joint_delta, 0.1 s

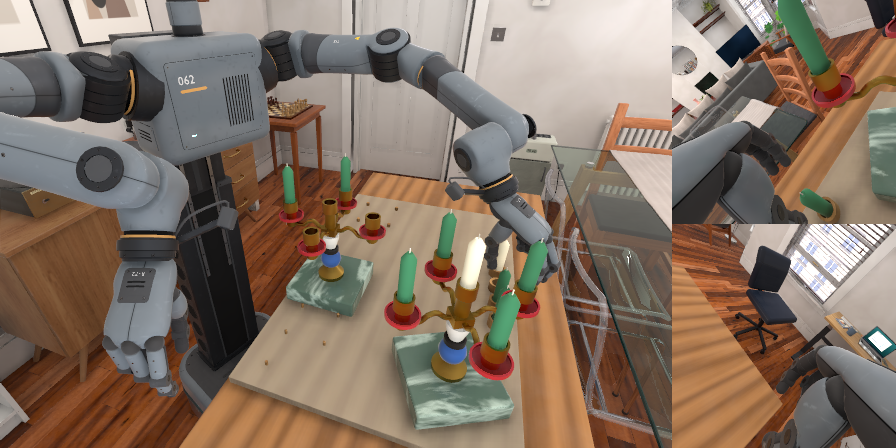R joints 63 94 -69 113 -121 75 -89, 520 -364 182, 0 1 -100, 66 -75 -1, 28, tips 16 16 123, 26 76 125, 6 43 75, -13 40 67. L joints 89 40 -103 49 -86 38 -147, 764 140 152, 1 0 -100, -100 1 -1, 53, tips 16 -12 124, 27 -81 125, 6 -82 124, -13 -40 67. Torso joints 742. Base. Camera 869 -441 567, -57 63 -53, 75 67 -1

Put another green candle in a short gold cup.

R500500500500500500500499t501499500i500500500m500500500r500500500 L492496503494503493488498t500497500i500503500m500502500r500500500 B500500500
